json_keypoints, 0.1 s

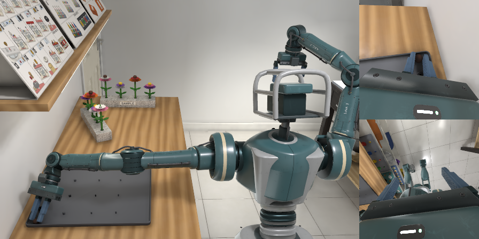R 395 -132 397, 0 0 -100, 0 -100 0, 110. L -56 875 28, -68 25 -69, 35 94 0, 20. Base. Camera -1011 464 899, 89 -8 -45, -7 -100 4
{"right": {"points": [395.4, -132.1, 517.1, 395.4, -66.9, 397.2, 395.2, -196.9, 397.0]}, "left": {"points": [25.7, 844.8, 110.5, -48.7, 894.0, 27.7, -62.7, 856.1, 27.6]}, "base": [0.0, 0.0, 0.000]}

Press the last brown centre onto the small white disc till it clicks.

{"right": {"points": [395.4, -132.1, 517.0, 395.4, -66.9, 397.1, 395.3, -196.9, 396.9]}, "left": {"points": [28.1, 840.5, 131.5, -49.0, 880.9, 48.3, -56.1, 862.3, 48.3]}, "base": [0.2, -0.1, 0.000]}
